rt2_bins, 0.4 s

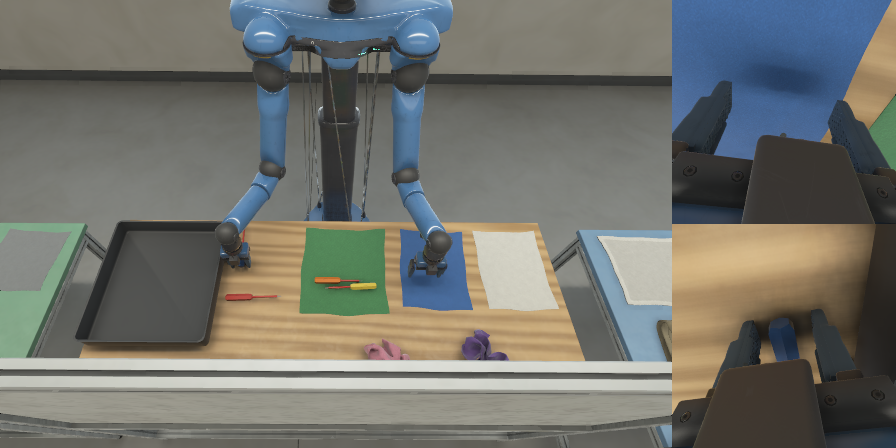R 466 -374 12, 0 0 -100, 5 -100 0, 51. L 523 312 59, 0 0 -100, 0 -100 0, 94. Base. Camera 1092 -19 1278, -54 1 -84, 0 100 1

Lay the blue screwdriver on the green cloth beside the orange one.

0 128 128 128 128 128 128 226 128 128 128 128 128 128 0 128 128 128
